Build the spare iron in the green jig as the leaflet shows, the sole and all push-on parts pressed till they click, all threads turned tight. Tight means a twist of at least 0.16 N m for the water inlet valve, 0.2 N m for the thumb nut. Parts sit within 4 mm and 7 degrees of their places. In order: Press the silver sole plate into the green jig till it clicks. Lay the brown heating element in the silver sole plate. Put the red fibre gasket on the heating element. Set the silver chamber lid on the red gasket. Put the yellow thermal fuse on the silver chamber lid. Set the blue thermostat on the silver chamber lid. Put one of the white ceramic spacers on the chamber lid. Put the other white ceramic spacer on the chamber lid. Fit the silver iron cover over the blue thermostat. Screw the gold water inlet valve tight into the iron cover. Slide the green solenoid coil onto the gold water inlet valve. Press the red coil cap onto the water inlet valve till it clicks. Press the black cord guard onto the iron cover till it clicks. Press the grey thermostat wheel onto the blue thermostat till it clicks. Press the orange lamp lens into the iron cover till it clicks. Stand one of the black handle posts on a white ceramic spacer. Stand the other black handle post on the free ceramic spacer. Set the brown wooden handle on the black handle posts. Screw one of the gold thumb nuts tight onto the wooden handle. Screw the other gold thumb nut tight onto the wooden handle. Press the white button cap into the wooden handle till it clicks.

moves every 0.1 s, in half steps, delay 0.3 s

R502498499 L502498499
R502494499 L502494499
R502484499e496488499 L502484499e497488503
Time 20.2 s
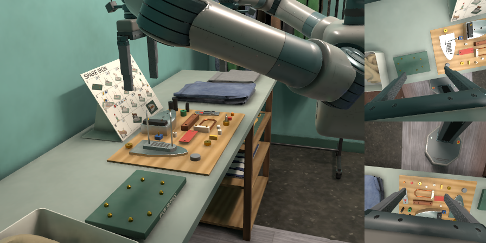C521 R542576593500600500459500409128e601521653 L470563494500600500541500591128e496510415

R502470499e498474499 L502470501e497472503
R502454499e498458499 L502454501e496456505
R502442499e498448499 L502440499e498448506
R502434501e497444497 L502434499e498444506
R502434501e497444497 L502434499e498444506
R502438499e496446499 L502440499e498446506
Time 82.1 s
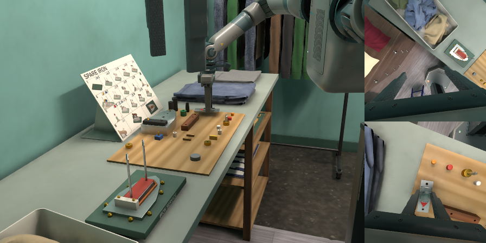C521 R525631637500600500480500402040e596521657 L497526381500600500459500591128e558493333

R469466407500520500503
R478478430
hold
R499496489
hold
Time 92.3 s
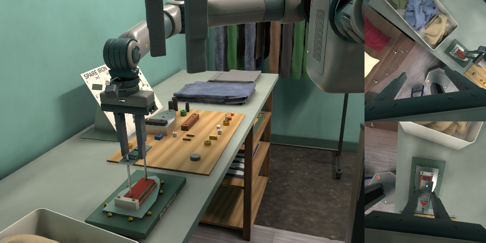C521 R465605463501600504407499536039e502522535 L497526381500600500459500591128e558493333

R501578502
R504568501
R502548501
R504534501
hold
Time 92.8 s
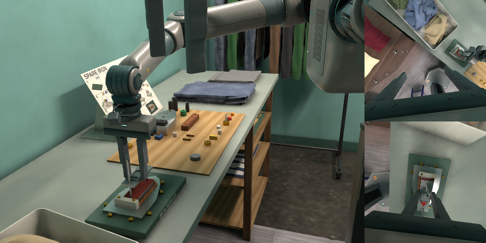C521 R465621463501600504407500536039e503531533 L497526380500600500459500591128e558493333

hold
R501500502
hold
hold
R501498502498500501513
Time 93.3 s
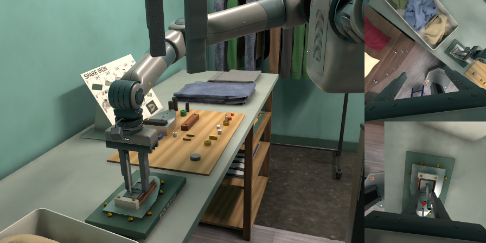C521 R465628463501600504407500537039e504536532 L497526380500600500459500591128e558493333

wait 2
R501498502500500500500
hold
R504498501
hold
R504498501
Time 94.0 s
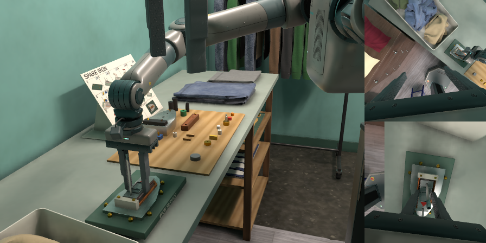C521 R464628463501600504407500537052e504536532 L497526381500600500459500591128e558493333

hold
hold
R501480502
R502458501
R501424502
R504400501
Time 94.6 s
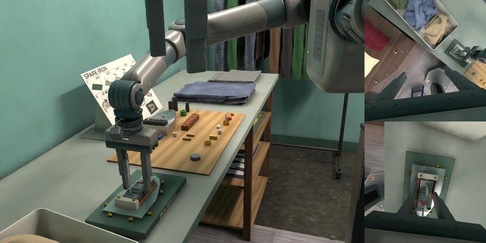C521 R465628463501600504407500537052e504536532 L497526381500600500459500591128e558493333

R503374503
R503360503500500500494
R504368507
R509388511
R518422526
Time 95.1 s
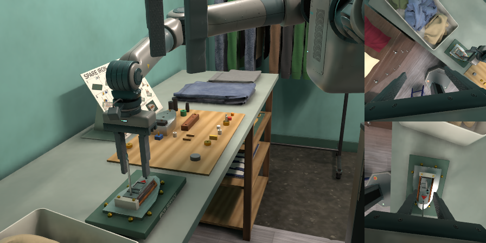C521 R464610463501600504407499537052e502523536 L497526380500600500459500591128e558493333

R527452545
R543480572
R557498596498500499500
R569510620
R579518636e512496646
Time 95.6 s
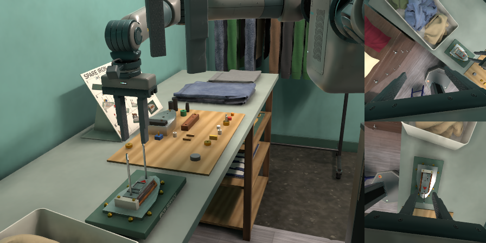C521 R466592466501600504407499536046e501514541 L497526380500600500459500591128e558493333

R583532643
R585544643498500499500
R584556641
R582560640
R583562639499498498500
